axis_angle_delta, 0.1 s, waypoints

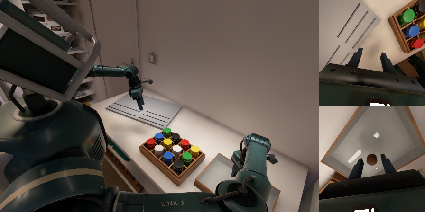R 602 -248 912, 0 0 -100, -26 -97 0, 51. L 423 317 1012, 19 -12 -97, -50 -87 0, 53. Base. Camera 127 -414 1500, 42 74 -53, 88 -48 2

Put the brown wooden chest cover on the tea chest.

right position: 0.0 0.0 -0.6; rotation: -0.69 0.13 0.71 0.5; gripper: 2.1
left position: 0.0 0.0 0.0
base: -0.1 0.0 0.0
